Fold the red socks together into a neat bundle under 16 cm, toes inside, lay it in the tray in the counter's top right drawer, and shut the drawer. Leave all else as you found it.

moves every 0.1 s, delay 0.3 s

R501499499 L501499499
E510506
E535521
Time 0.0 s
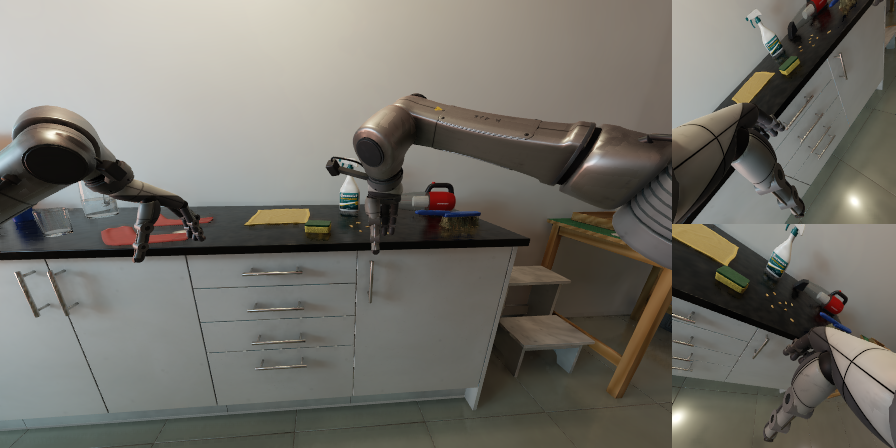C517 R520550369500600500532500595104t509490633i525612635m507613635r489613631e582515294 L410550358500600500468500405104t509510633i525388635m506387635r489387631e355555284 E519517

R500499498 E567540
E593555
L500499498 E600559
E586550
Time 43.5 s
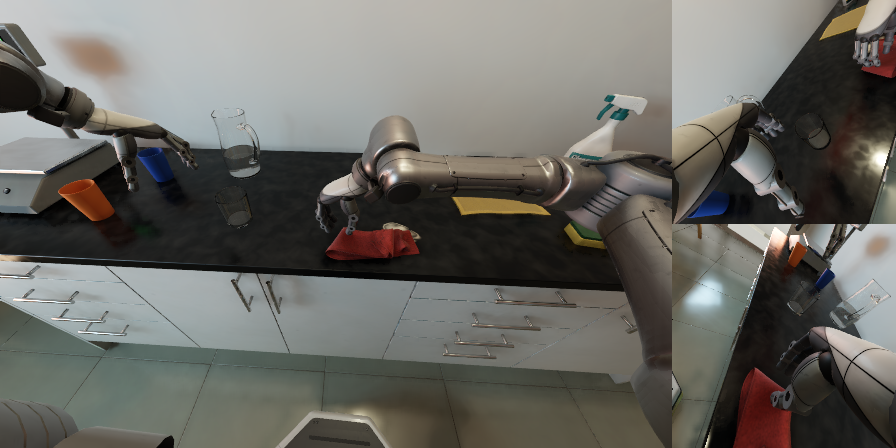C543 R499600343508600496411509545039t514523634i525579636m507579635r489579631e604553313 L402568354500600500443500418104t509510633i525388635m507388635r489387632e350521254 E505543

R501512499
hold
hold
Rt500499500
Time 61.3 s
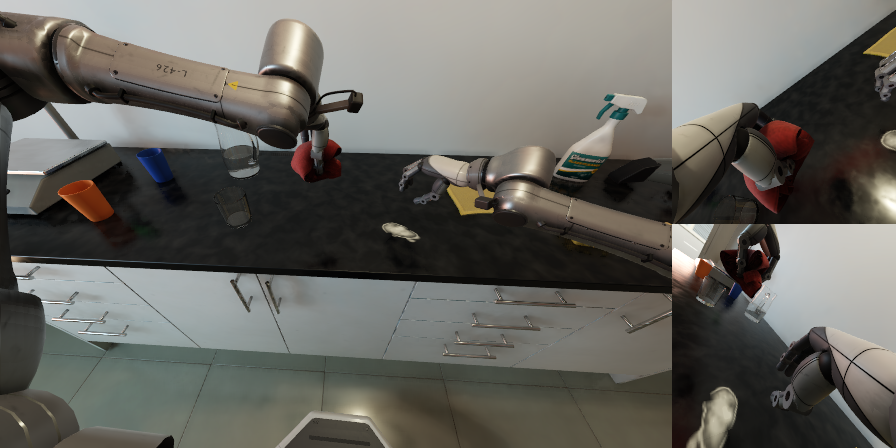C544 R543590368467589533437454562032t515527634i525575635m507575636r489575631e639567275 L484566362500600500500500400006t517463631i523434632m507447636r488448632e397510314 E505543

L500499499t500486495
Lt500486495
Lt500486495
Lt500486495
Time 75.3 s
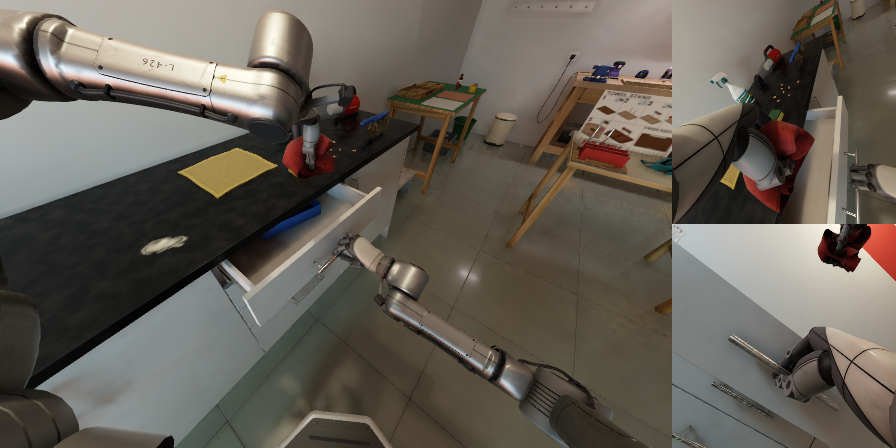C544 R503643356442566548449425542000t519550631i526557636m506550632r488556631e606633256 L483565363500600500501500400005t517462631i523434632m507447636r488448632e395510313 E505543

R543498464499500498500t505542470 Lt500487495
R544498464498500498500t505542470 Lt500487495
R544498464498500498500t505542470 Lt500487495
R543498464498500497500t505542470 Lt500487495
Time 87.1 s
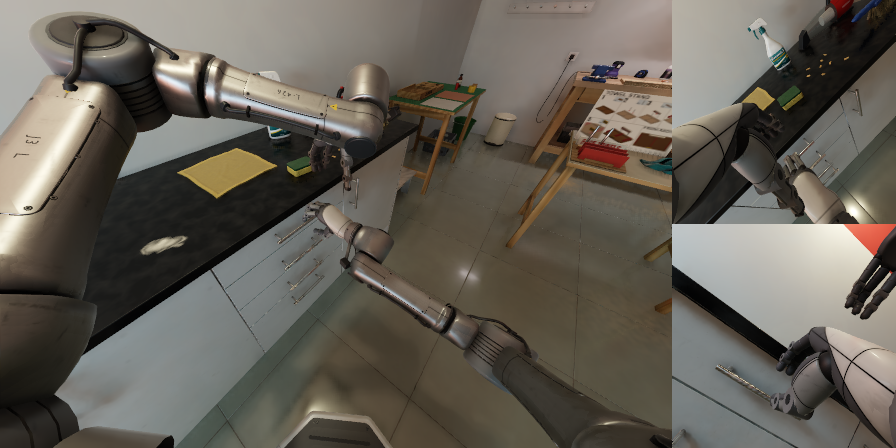C544 R478625376441564549450423541041t514521633i525577635m506579634r489578631e583630282 L496580375500600500560500420104t509509633i525389635m506389635r489389632e426517328 E505543

R500500499t500499500i500503500
hold
hold
R499500499
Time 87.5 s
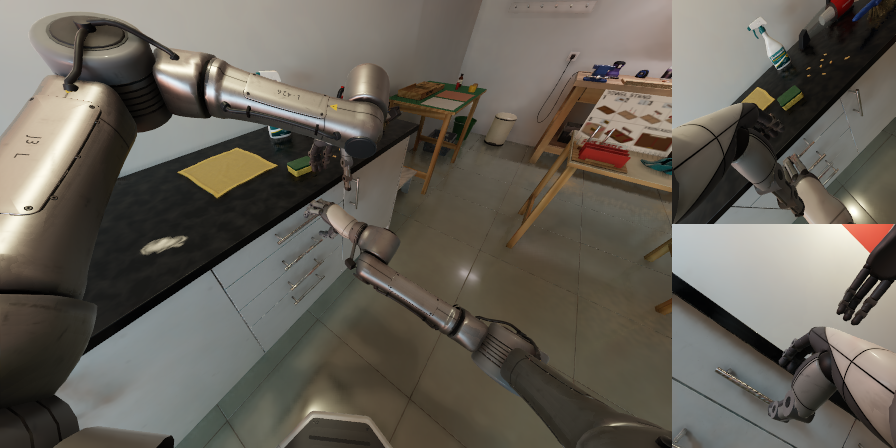C544 R480624375441564549450423541060t512512634i524588636m506588635r489588631e584630282 L496580375500600500560500420104t509509633i525389635m506389635r489389632e426517327 E505543

hold
hold
hold
hold
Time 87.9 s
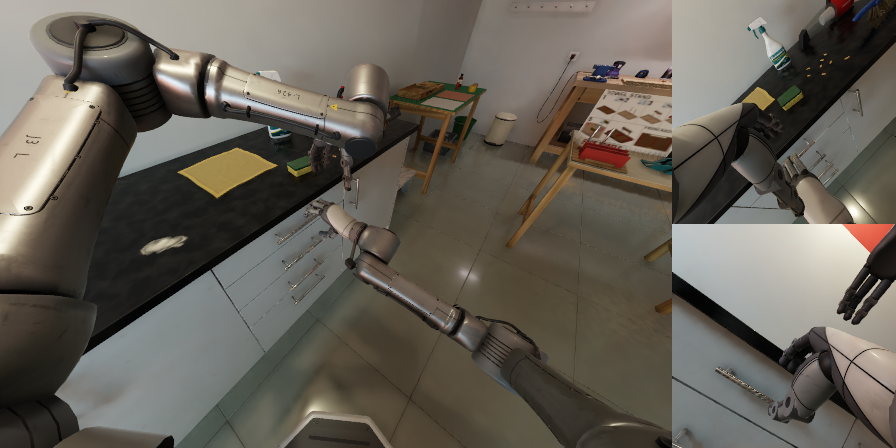C544 R479625375441564549450424541060t512513634i525588635m506589635r489589631e583630282 L496580375500600500560500420104t509509633i525389635m506389635r489389632e426517327 E505543

hold
hold
hold
hold
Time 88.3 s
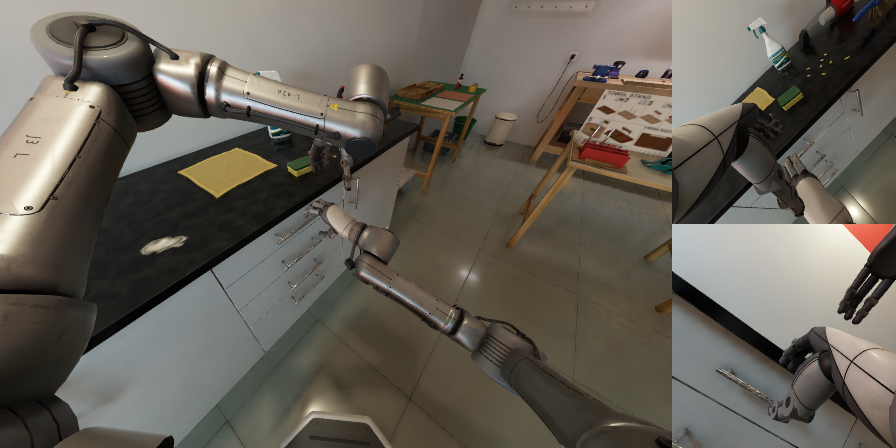C544 R479625375441564549450424541060t512513634i525588635m506589635r489589631e583630282 L496580375500600500560500420104t509509633i525389635m506389635r489389632e426517327 E505543

done
